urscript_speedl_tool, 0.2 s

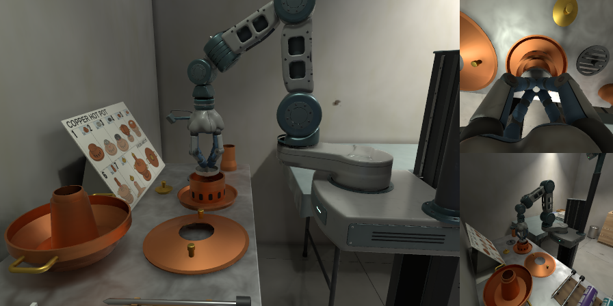R -70 279 858, 2 100 1, 62 -2 79, 10, tips 0 -14 157, 13 0 156, 0 15 157, -15 0 157. Base. Camera 1223, 0 28 96, 100 0 0

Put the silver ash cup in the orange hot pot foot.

speedl(in_tool([0.006, -0.003, 0.032, -0.02, -0.06, 0.00]), a=5)
rq_move(255)
set_thumb([0.000, 0.000, 0.000])
set_index([0.000, 0.000, 0.000])
set_middle([0.000, 0.000, 0.000])
set_ring([0.000, 0.000, 0.000])
set_base([0.000, 0.000, 0.00])
